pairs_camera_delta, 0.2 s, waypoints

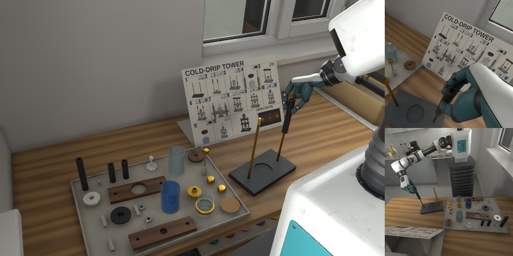R 317 -65 1070, -32 87 37, -62 -49 61, 12, tips 15 34 124, 24 60 125, 6 61 124, -10 43 56, -22 42 51. Base. Camera 825, 4 -80 -60

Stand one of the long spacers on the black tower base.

position x=-2 y=+36 z=+28 rotation rx=-3.7 ry=-3.2 rz=+4.0 grip=-12 thumb thumb_x=+1 thumb_y=+9 thumb_z=-3 index index_x=-1 index_y=-3 index_z=-1 middle middle_x=+0 middle_y=-5 middle_z=-2 ring ring_x=+0 ring_y=-1 ring_z=+0 little little_x=+1 little_y=+0 little_z=+0 | base forward=+0 left=+0 turn_left=+0.0
